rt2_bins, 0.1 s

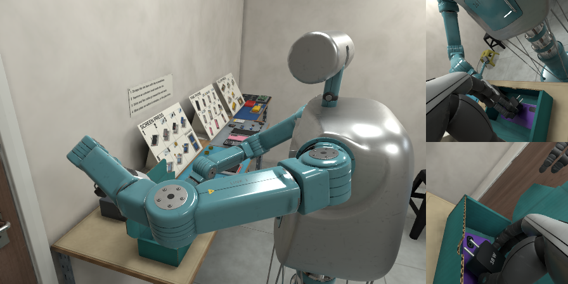R 470 86 53, 10 18 -98, 49 85 21, 37, tips 16 21 124, 21 73 125, 5 73 125. L 512 222 215, 8 -8 -99, 57 82 -2, 78, tips 15 0 125, 21 -93 126, 4 -94 126. Base. Camera 109 790 702, 29 -87 -39, -95 -33 3

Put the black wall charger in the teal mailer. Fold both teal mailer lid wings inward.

0 128 128 124 128 128 128 196 128 128 128 128 128 128 128 128 128 133 128 128 128 127 121 47 128 128 128 128 128 128 128 128 128 128 128 128
